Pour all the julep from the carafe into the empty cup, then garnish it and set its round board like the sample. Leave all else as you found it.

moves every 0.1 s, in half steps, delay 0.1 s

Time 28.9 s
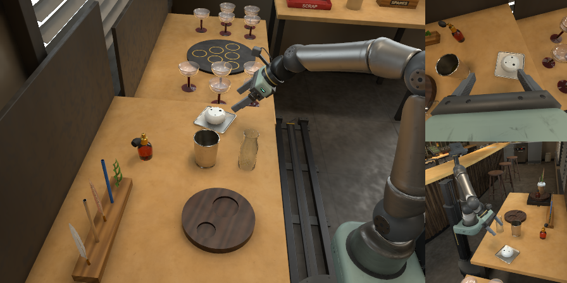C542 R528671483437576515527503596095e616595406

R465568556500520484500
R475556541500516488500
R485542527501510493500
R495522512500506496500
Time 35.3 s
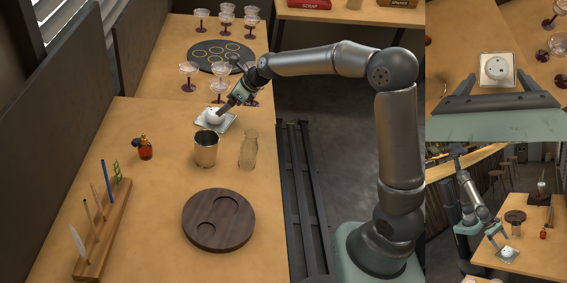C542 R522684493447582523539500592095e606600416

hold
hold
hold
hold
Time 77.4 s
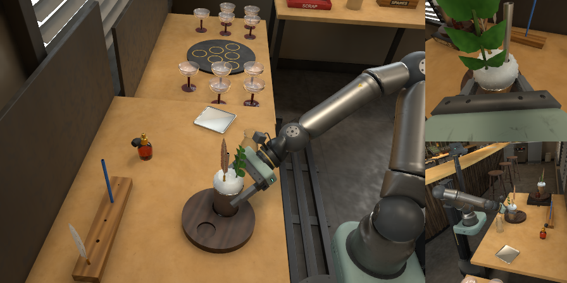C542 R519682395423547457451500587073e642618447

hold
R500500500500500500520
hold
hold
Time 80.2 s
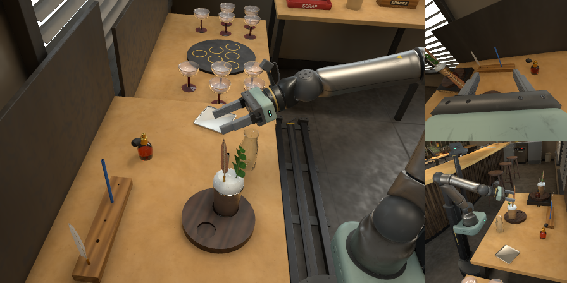C542 R511641417409537480486519597076e651599414

R469528531523522480500
R462534535523522480497
R452542541522522478500
R441548546520520478500
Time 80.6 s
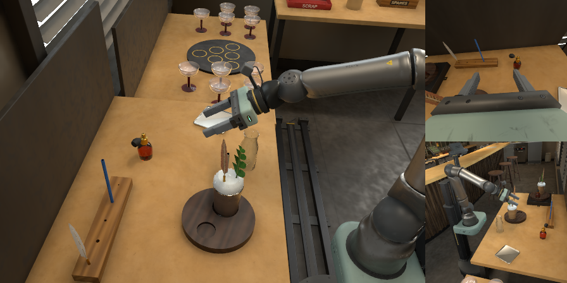C542 R502649424415553503504502600073e633591393

R433554553515520478500
R428556556510518481500
R425556555505516484500
R426558552501512486500
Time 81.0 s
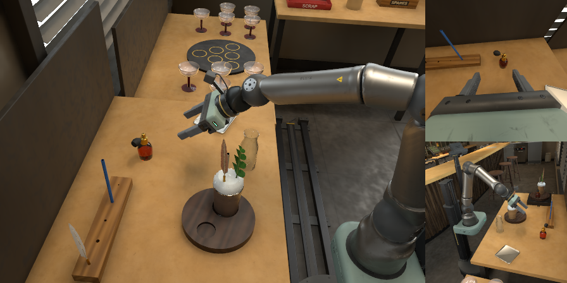C542 R487661436425564518517493598073e601595376

R429564549499508487497
R436572542495502487500
R450580530490494490500
R468572520489490492500
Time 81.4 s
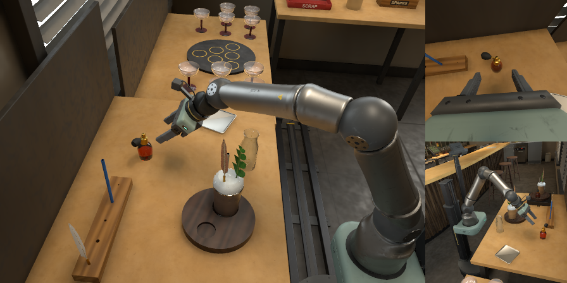C542 R473676445433572516518495598070e575608377

R483552510490488494500
R493530499492490498500
R499512498
hold
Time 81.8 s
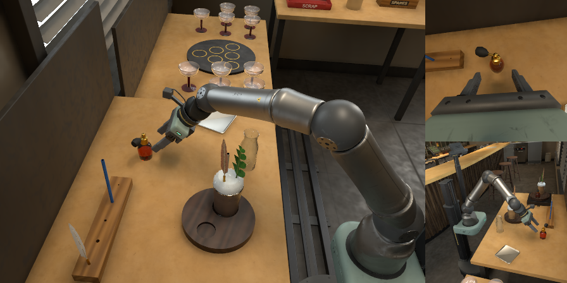C542 R471684447434575508511500599070e570612381

hold
hold
R489510504500500500497
R474522507
R461534508499502498496
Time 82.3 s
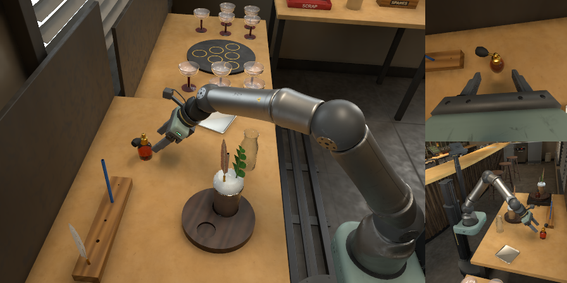C542 R469686447434575508511500599067e567614382

R456538508500502500494
R462534505
R472524504
R485510502
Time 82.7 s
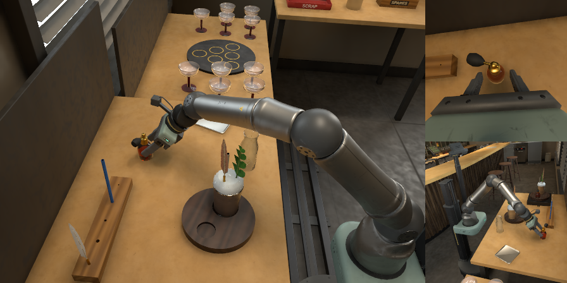C542 R460693448434575508512500599061e560621384

hold
hold
R500500500500500500479
hold
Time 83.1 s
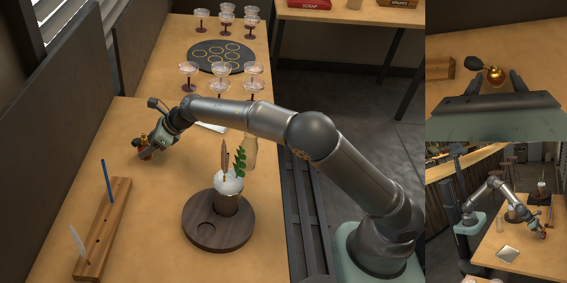C542 R459694449434575508512500599061e559621384

hold
hold
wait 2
R500480500
R500458500
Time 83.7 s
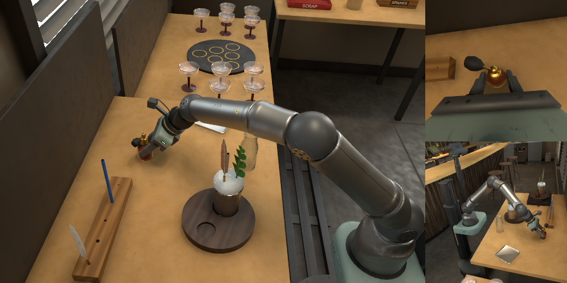C542 R459694449434575508512500599045e560621384

R501430497500502500500
R497412495500504500500
R494398490500504500500
R494394490500506500500
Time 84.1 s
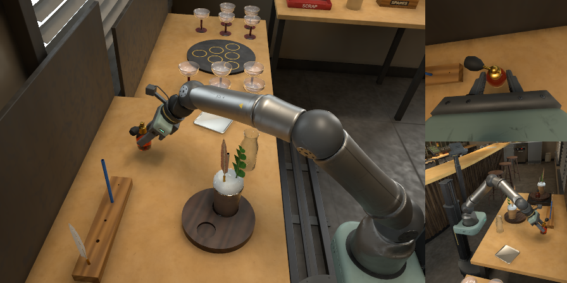C542 R459677448434575509514500599045e563618381

R494396485500508500500
R498398480500508500500
R508402466501508502500
R522408453501510502500
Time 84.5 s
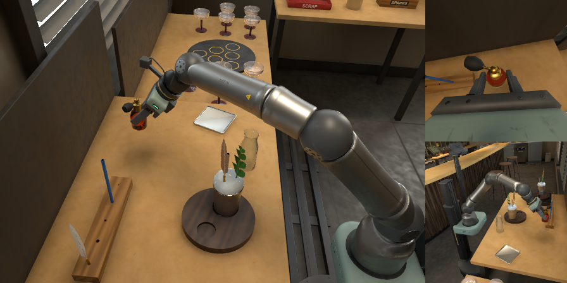C542 R458655444435575513520500598045e567614377

R532422439500510500500
R541438429500508500500
R550452422500508500500
R553460418500508500500
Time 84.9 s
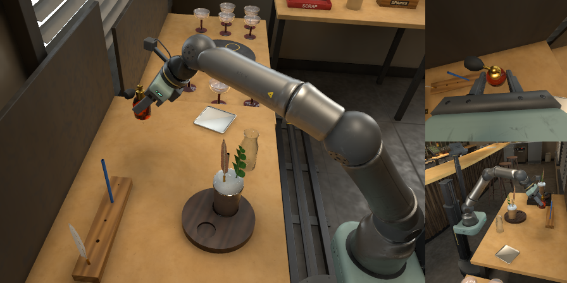C542 R466639430436574518526500596045e579607365

R555466417499508498500e555488426
R555466417499508498500e539506410
R553466414500508500500e537514406
R555464417502508499500e536520409
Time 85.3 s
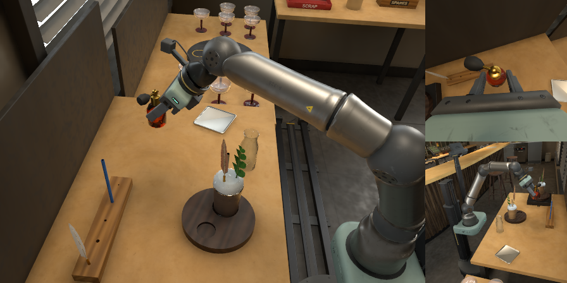C542 R478631412437575521532500595045e590606347

R555466417502508499500e530530410
R555468414500508500500e530536415
R557478413500508500500
R558492415500508500500
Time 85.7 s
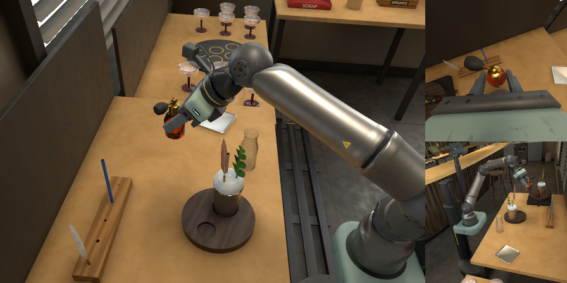C542 R491624393438574525538500592045e598613329

R558518420501510497500
R556544428501512497500e540560416
R547570444500512500500e529576415
R539588462500512500500e525572429
